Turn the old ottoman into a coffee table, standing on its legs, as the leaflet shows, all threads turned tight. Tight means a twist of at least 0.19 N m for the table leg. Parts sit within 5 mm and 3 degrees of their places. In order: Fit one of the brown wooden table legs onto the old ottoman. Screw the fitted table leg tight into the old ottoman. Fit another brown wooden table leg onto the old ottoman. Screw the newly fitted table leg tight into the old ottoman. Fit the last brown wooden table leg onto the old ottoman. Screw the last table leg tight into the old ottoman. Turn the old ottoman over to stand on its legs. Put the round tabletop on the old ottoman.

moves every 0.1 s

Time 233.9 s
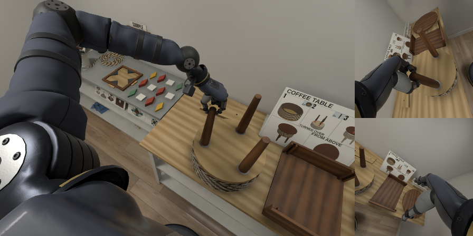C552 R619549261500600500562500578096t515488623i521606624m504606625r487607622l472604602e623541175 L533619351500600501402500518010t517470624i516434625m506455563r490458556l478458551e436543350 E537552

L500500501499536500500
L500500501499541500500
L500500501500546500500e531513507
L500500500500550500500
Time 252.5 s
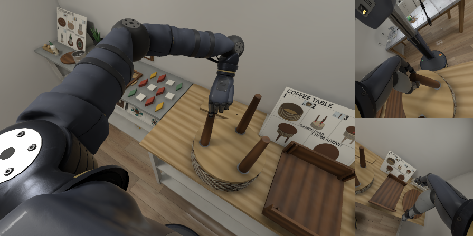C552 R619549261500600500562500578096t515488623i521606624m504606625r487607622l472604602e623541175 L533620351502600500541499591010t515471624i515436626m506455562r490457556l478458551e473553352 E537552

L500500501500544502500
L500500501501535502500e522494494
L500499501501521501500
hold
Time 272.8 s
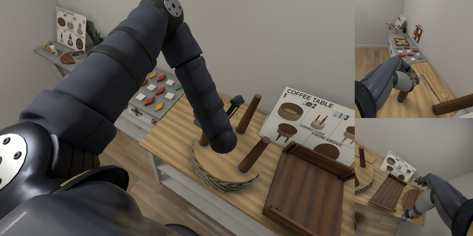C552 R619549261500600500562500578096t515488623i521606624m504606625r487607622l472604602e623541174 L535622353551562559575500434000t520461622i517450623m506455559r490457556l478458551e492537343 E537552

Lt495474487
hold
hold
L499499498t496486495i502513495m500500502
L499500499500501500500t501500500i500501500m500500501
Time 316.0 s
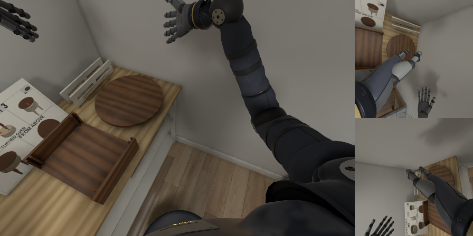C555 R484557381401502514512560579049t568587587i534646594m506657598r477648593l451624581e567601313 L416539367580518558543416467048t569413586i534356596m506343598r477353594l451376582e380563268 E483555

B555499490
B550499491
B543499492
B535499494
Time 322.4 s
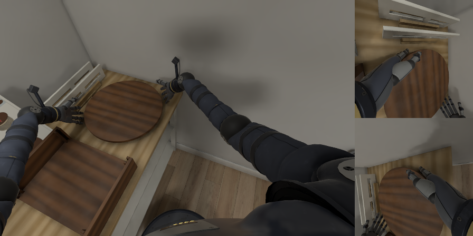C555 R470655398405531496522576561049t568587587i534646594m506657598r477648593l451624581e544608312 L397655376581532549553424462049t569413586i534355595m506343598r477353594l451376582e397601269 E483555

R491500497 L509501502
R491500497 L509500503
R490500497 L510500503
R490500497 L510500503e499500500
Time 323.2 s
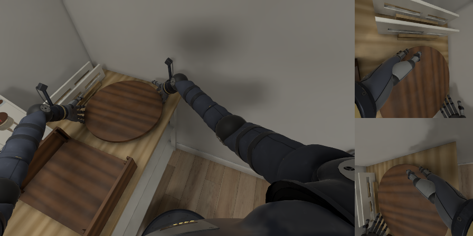C555 R464656397406535497526574562051t568587587i534646594m506660593r477653586l450627578e540608312 L403656378579535550556426463050t569413586i534355595m506340593r477347586l450373577e398602268 E483555

R483498494m499496505r500492511l500496505 L518499506m500504506r500507510
R484498494m499495507r501491513 Lm500505507r500508512l500504506
Rr501490514 Lm500506508r500509513l500505507
Rm500494508r501489514 Lm500507509r500511515l500506508
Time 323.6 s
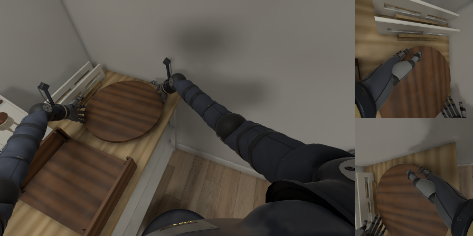C555 R464656397407538497528573562050t568587587i534646594m506659594r476652587l450626579e540607313 L403656378578537550558427464050t569413586i534355594m506340594r477347586l450373578e398602268 E483555

Rr501488515l501496506 Lm500507509r500512516l500506508
Rm500494508r501488515 Lm500507509r501513517l501507509
R482496492m499494508r501488515 L519497505m500507509l501507509
R480495491m499494508r502487516l502496505 L521496506m500507510r501514517l501508509
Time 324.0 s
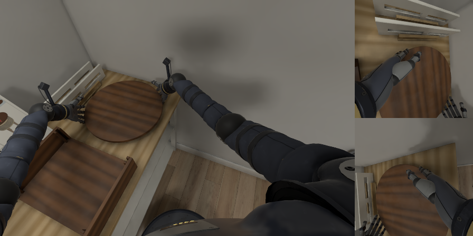C555 R464657397408538498529573562050t568587587i534646594m506659595r476651589l450625579e540607313 L403656378578538550559427464049t569413586i534355594m506341595r477349588l450374579e397602268 E483555

R480489491m499493509l502496506 L521490506m500508510r501514518l501508509
R480480492r502486517l502495506 L520481506r501515518l502508510
R479466493r502485518 L520467507m500508510r502516519l503508510
R478453492m500492510r503484519l502496506 L520455507m501508510l503508511
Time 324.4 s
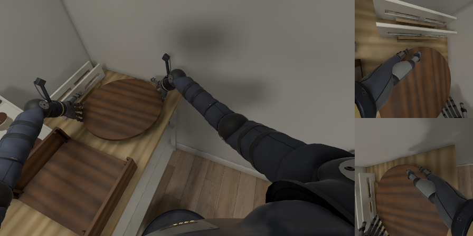C555 R464650396408539498529573561050t568587587i534646594m505658596r476651589l449625579e543607312 L403650378578539550559427465049t569413586i534355594m505342596r475349589l449375579e395601265 E483555

R478445491r503483520l503496505 L520447506m501509511r503517520
R478441490m501492510l503497505 L519443506503503492500r504518521l504509511
R477440490499499509500m501492510r504482521l503497504 L519442507r504519521l504509512
R476441490m501492510r504481521l503497504 L519442507504503492500r504519521l504509511
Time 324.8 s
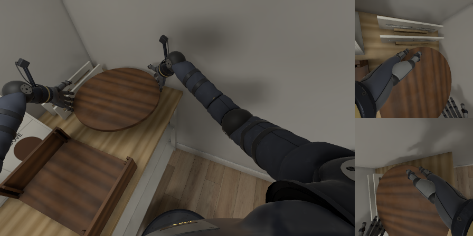C555 R463630397408539499530573561049t568587587i534646594m506658597r476651589l450625579e545604314 L401630378578540549559427466049t569413586i534355594m505343597r476350591l450376581e389596265 E483555

R477441488498499509500m500492510r504480522l502498503e495490508 L519442506m501508510e493486506
R477440486r503479522e495489508 L519441505504504491500r504519521l504509511e494484507
R477440485499499509500m500492510r503479522l502498502e492489507 L520442503504505491500r504520521
R477441484m500491510r503478522l502499502e491488507 L520442503l504508511
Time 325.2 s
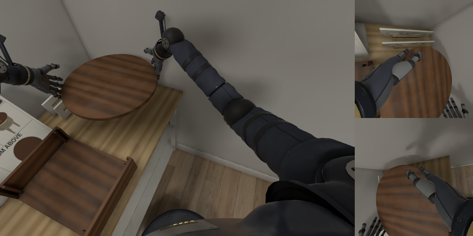C555 R461609395408540502533573560049t568587587i534646594m506658597r477650590l450625579e546599319 L400608378578540548558427465048t569413586i534355594m506343598r477351592l450376582e384587266 E483555

R477441482499499510500r503478523l502499501e496484510 L520442502504505491500l504508510
R477442480499499510500m500491510r503477523e497482511 L519443501504506491500m500507508r503520520
R478442478499499510500l501499501e497480511 L520443500505507491500
R478443476498500510500r503476524l501499501e496479511 L520444499504507492500r503521520
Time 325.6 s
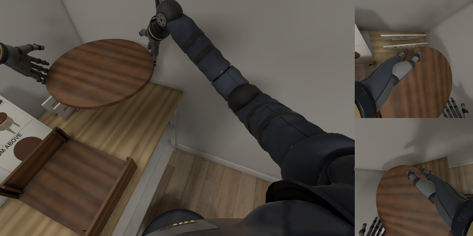C555 R460588392408540505535573559049t568587587i534646594m506657597r477650590l450626579e548590324 L398588376580540545557427462048t569413586i534355594m506343598r477351592l450376582e381579268 E483555

R478443474499501510500m499491511r503475525l501499500e492482508 L519444498504507492500l504508510
R478444471499501510500e487485506 L519445496504508491500m499508508r503521521
R478445468499501510500r503474525 L519446494504509491500r503521521
R479448466499502510500l501499500 L519448493504509491500
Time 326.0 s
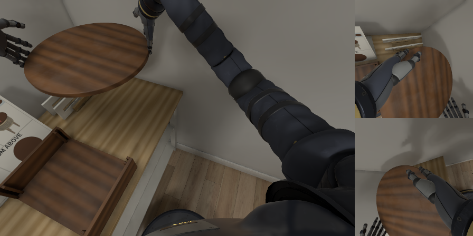C555 R459568384409539512539573557049t568587587i534646594m506658597r477650590l450626578e547581329 L396568373583540539555427459048t569413586i534355594m506343597r477351591l450376581e380568271 E483555

R481452464499503510500 L521451493504510491500m499508509r503522522
R483456463500504510500e488487503 L523456493504512491500r503523523l505509510
R486463467500504510500l501500500e495485504 L527463497503512491500
R490471474500504510500e498489503 L531470502503512491500m499509511r503524524
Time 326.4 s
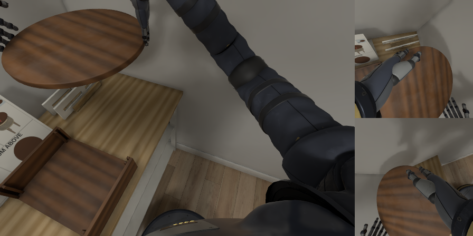C555 R460554375411539522545572552049t568587587i534646594m506658597r477651589l450627577e546572332 L396554370587540530550427454049t569413586i534355594m506343596r477350591l450376581e381559275 E483555

R491481485 L534480509
R491488495500499510500 L533487512503506491500r503525525l505510512
R487492498m500490512r504474526 L530491510503505490500m499509511
hold
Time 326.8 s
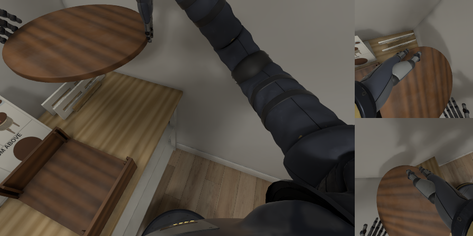C555 R462551375412540526547572550049t568587587i534646594m506658596r477651589l450627577e547569332 L399551372588540526548427451049t569413586i534355594m506343597r477350591l450376581e384555278 E483555

L524492501r503526525
Rm499489513 Lm499509511
R482493491
Lr503526525
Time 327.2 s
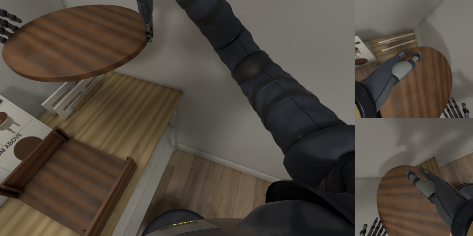C555 R462551375412540525547572550050t568587587i534646594m505658596r477651589l450627577e547569332 L399551372588540526548427451049t569413586i534355594m506343597r477351591l450376581e384555279 E483555

Rm500488514 Lr503527525l505509512
hold
hold
Rm499487514 Lm499509511l505508511
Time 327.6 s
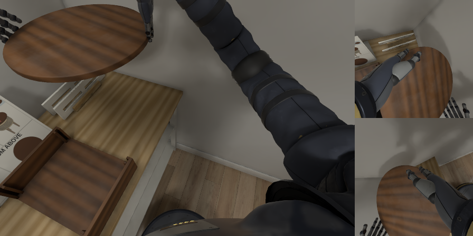C555 R462551375412540525547572550049t568587587i534646594m506658596r477651589l450627577e547569332 L399551372588540526548427451048t569413586i534355594m506343598r477351592l450377582e384555278 E483555

Rr503474527 B500500503
Rm499487514l501499501 Lm499509510l505507509 B499500515
Rm499487515r503473527 B498500534
R478493490l501499502 L522492499m499507508l505506508 B497500550
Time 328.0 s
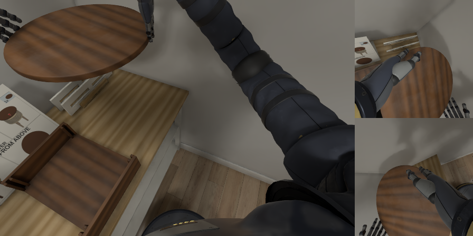C555 R463551375412540525547573550049t568587587i534646594m506658596r477652588l450627577e546569331 L399551372588540526548427451048t569413586i534355594m506344599r477353594l451378584e383554277 E483555

R474492488r503472528 Lm498507508 B497500559
L520493497m498507507 B497500558
Rm499486516r503471528l501498502 Lm498506507l504505506 B497500550
R484494492501496511500 Lm499506506l504504505 B498500533
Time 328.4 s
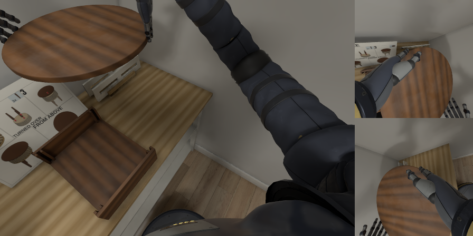C555 R462551375412541525548572550049t568587587i534646594m505658597r477651589l450627577e550569332 L398552372588540527548427451048t569413586i534355594m505344599r477353594l451378584e386555280 E483555

Rm500486516r503471528 L533491504m499506505r504524522l504503504 B499500514
R488494495 L535491506m499505504l504502503
Rm500486515l502499501 Lm499504504r504524522l504501502 B500500499
L527492503m499505505l504501501 B500500501
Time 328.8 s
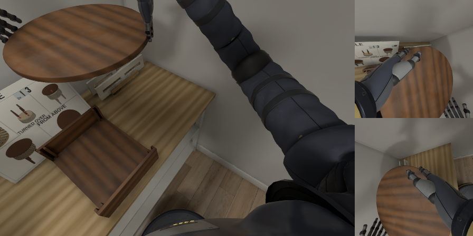C555 R462551375412540525547572550049t568587587i534646594m506657597r477650590l450626578e546569332 L399551372588540526548427451049t569413586i534355594m505343596r477351591l450376581e383554278 E483555

R479494490 Lm499505506l504500501 B500500504
Lm499506507r504527525l504500501 B500500506
Ll504500501 B500500507
Rl501499500 Lm499506508l503500501 B500500507
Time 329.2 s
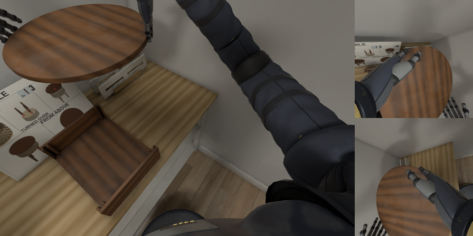C555 R462551375412540525547572550049t568587587i534646594m506657598r477650590l450626578e548569332 L399551372588540526548427451049t569413586i534355594m505342595r477350590l451375579e385555279 E483555

Lm499507509l503500500 B499500507
Lm499508511 B499500508
Rl501500500 Ll503500500 B500500510
B500500511
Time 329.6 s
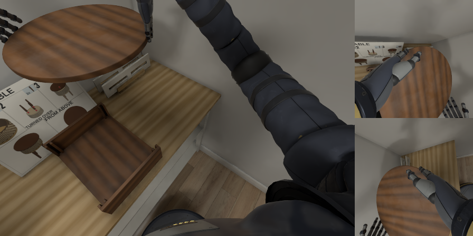C555 R462551375412540525547573550049t568587587i534646594m505657597r476650590l450626578e547569332 L399551372588540527548427451049t569413586i534355594m505341595r477349589l451374579e384555278 E483555

Lm500509511 B499500512
Lm500509512l502500500 B499500512
Rl501500499 Lm500510512l501500500 B499500513
Rl501500499 Ll501500499 B499500513
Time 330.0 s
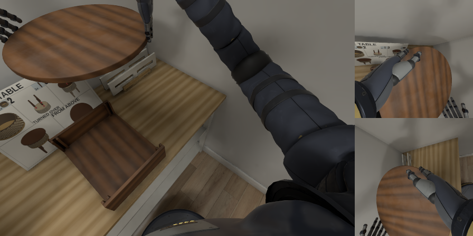C555 R462551375412540525547573550049t568587587i534646594m505657597r476650590l450626578e547569332 L399551373588539527548427451049t569413586i534355594m505341595r477349589l451374578e384555279 E483555

Lm500511513l501500499 B499500514
Rl501500499 Lr504528527l501500499 B500500515
Rr504472527 Lm500511513l501500499 B499500516
Rl501500499 Ll501500499 B499500516
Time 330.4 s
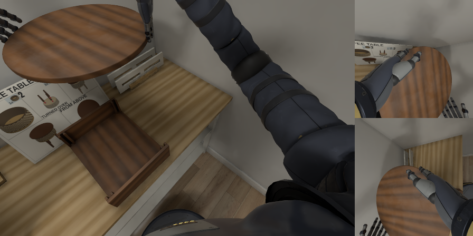C555 R462551375412540525547573550049t568587587i534646594m505657597r476650590l450626578e548569332 L399551373588539527548427451049t569413586i534355594m505342596r476349589l451374578e384555279 E483555

Rl501500499 Lm500512514l500500498 B499500516
Rl501500499 B499500517
Rl501500499 B499500518
Rl501501498 Lm501513515l501499498 B499500518
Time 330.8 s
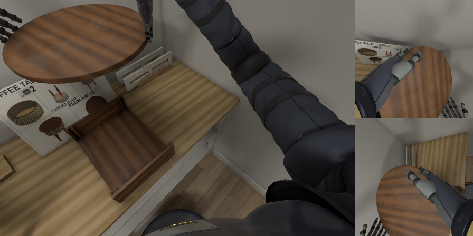C555 R462551375412540525547573550049t568587587i534646594m505657597r476650590l450626578e547569332 L399551373588539527548427451049t569413586i534355594m505342596r476349589l450374578e384555279 E483555

Rl501501498 B499500518
B499500518
Lm501514516l500499498 B499500518
B499500518
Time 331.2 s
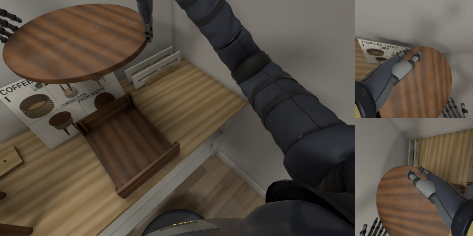C555 R462551375412540525547573550049t568587587i534646594m505657597r476650589l450627577e548569332 L399551373588539527548427451049t569413586i534355594m505342596r476349589l450373578e384555279 E483555

Lr505528527 B499500518
Rm501486515r505472527 Lm501515516 B499500518
Rl500500498 B499500518
Lm501515517l500499497 B499500518
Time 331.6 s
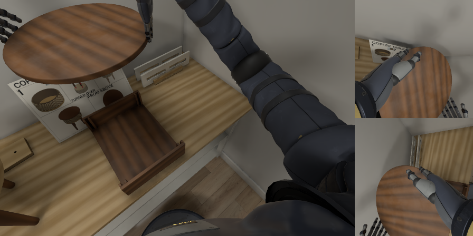C555 R462551375412540525547573550049t568587587i534646594m506657597r477651589l450627577e548569332 L399551373588539528548427451049t569413586i534355594m505342596r476349589l450373578e384555279 E483555

Ll500499497 B499500518
Lm501516517l500499497 B499500517
Rl500500498 B499500517
Ll500499497 B499500516
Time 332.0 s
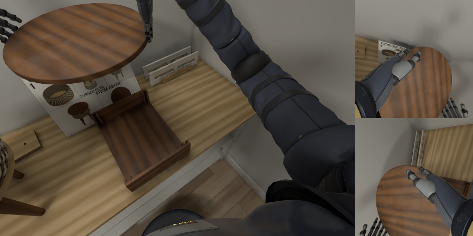C555 R462551375412540526547573550049t568587587i534646594m506657597r477651589l450627577e547569332 L399551373588539528548427451049t569413586i534355594m506342596r476349589l450373577e384555279 E483555

Lm501516517l500499497 B499500516
Lm501517518l500499497 B499500515
Rm500486515 Ll500499497 B499500515
Rl499500498 Lr506527527l500499497 B500500514
